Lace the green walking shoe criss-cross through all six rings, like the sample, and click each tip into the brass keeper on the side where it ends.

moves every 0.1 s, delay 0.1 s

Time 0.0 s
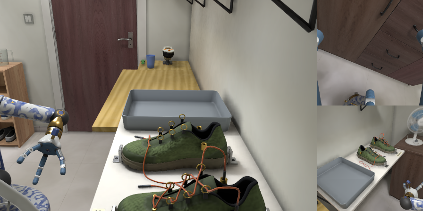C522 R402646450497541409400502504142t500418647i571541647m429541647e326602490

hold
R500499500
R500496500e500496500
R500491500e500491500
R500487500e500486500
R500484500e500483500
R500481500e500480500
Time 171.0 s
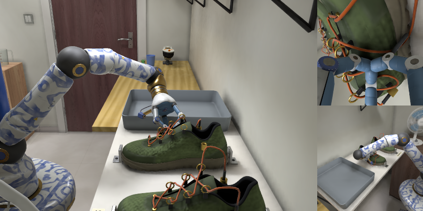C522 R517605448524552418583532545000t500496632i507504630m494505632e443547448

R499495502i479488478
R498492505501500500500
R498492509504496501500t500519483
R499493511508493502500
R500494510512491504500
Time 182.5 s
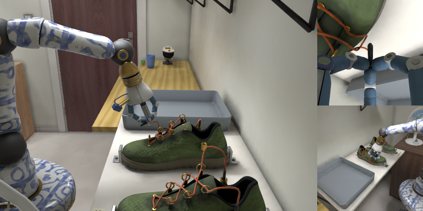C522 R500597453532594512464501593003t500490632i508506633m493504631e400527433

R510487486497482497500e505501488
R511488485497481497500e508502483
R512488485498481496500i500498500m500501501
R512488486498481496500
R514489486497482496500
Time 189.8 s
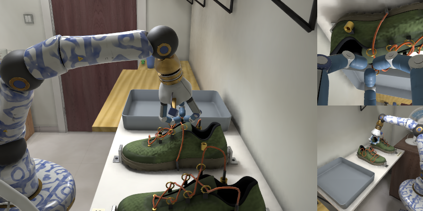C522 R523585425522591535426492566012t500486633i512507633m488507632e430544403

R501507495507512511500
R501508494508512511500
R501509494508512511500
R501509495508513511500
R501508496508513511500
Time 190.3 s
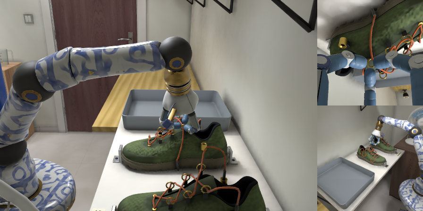C522 R524590423512589544447468579012t500486633i512507633m488507632e436549400

R501508496507512511500
R500509496507512511500
R500509496508512511500
R500509496508512511500
R501509497507512510500
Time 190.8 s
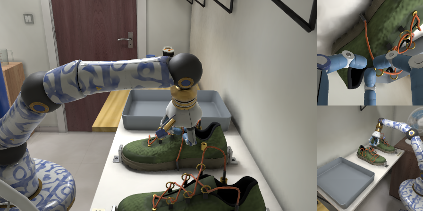C522 R524594421505584554475449582012t500486633i512507633m488507632e441555398

R501509497507512511500
R500509496508512511500
R501509497508512511500
R501508498508512511500
R500507499507511510500
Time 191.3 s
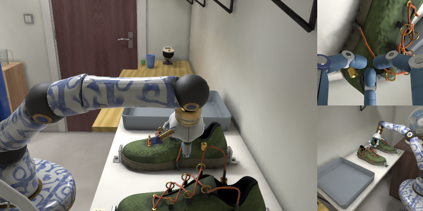C522 R524599420502577563502437577012t500486633i512507633m488507632e443560394

R500504500506510508500
R500501501503506504500
R500500500
R500500500500500500500
hold
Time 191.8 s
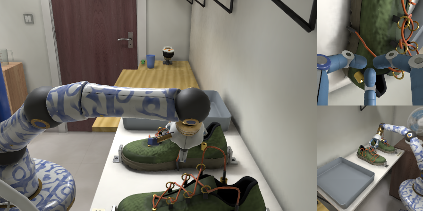C522 R524600420503573568518433572012t500486633i512507633m488507632e442560393

R499500501
R498502503
R498504506501499500500
R498507509
R498508510501500499500
R498508509501500499500
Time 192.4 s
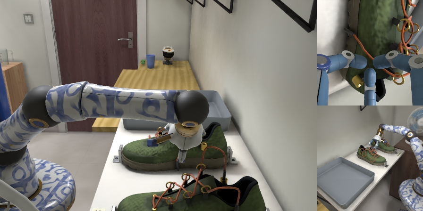C522 R523603423502572569517432571012t500486633i512507633m488507632e441559393

R499508508
R501506506501499500500
R500504504
R500502503
hold
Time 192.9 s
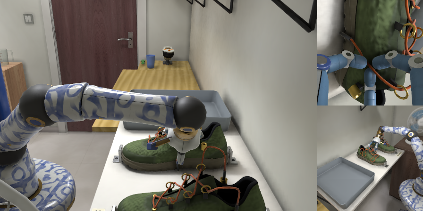C522 R523606426502571570516430570011t500486633i511505631m488506632e440559392

Rt500503500i499500502m502499501
Rt500505500i497499502m504498501
Rt500505500
Rt500505500i496499501m505498500
Rt500505500i496499501m505498500
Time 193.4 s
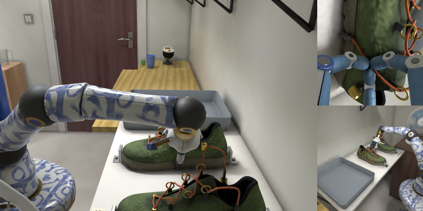C522 R523606426502571570516430570003t500491633i508503632m491504633e440559392

Rt500505500i495499501m505498500
Rt500506499i495499500m506498499
Rt500506499i499501500m502500499
Rt500507495i491497494m509496493
Rt500512491i485492488m516492487
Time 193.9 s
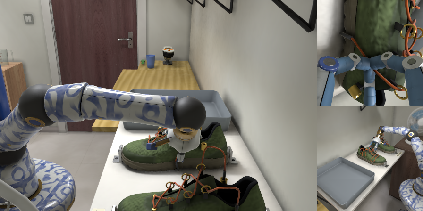C522 R523606426502571570516430570000t500495635i507503634m492504634e440559392

Rt500515487i480489482m521489481
hold
hold
hold
R501499501
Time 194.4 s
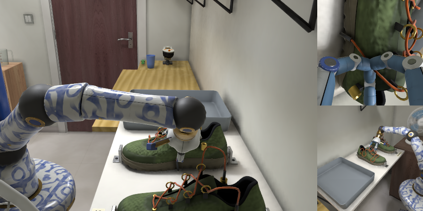C522 R523606426502571570516430570000t500495634i507503633m493503634e440559392

R500497500
R499494496
R498491493499501499500
R496491490495504499500
R494491490491506498500
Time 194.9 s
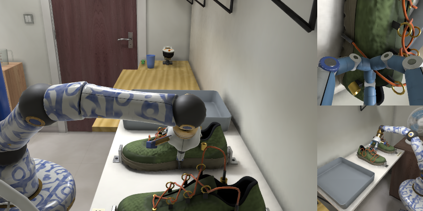C522 R522603423505573568517432572000t500495634i507503633m493503634e438556393

R493492490488508497500
R492494489487509496500
R491496489486510496500
R491497489486510496500
R491498490486510496500
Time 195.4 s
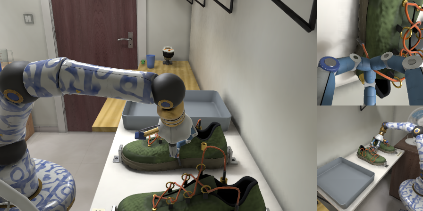C522 R519600416520586547526449582000t500495634i507503633m493503634e425543400

R490499490486510496500
R490499491486510497500
R492499491486510497500
R494500493487509497500
R495500496489507497500
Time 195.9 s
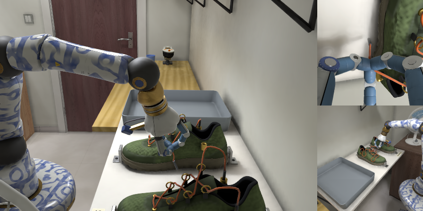C522 R515600411532592522537467587000t500495634i507503633m493503634e414533412

R498500498493505498500
hold
hold
hold
hold
